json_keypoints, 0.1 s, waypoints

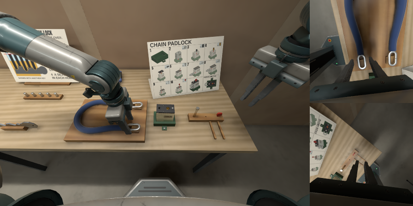R 409 -338 202, 0 0 -100, -87 -49 0, 22. L 386 111 64, 0 -9 -100, 100 2 0, 59. Base. Head 0 50. Camera 131 -1 519, 64 0 -77, 0 -100 0
{"right": {"points": [409.0, -338.5, 322.0, 427.7, -328.3, 202.1, 391.3, -348.6, 202.0]}, "left": {"points": [385.8, 122.7, 183.7, 426.0, 112.0, 64.3, 346.6, 110.8, 64.1]}, "base": [0.0, 0.0, 0.000], "head": [0.000, 0.873]}

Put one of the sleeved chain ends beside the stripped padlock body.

{"right": {"points": [409.1, -338.0, 322.1, 427.8, -328.3, 202.1, 391.2, -348.2, 202.0]}, "left": {"points": [385.7, 123.5, 167.9, 425.9, 112.8, 48.6, 346.4, 111.6, 48.4]}, "base": [0.1, 0.3, 0.000], "head": [0.004, 0.872]}
